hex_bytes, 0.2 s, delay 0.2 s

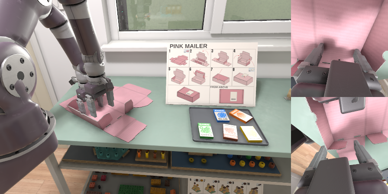R -193 433 628, 0 100 -1, 62 1 79, 82. L -274 509 734, 0 100 0, -61 0 -79, 90. Base. Camera 524, -2 52 85, 100 4 0

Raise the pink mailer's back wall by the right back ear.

7B99AF7F281B8007FE0F58008008008008008000A2800800800
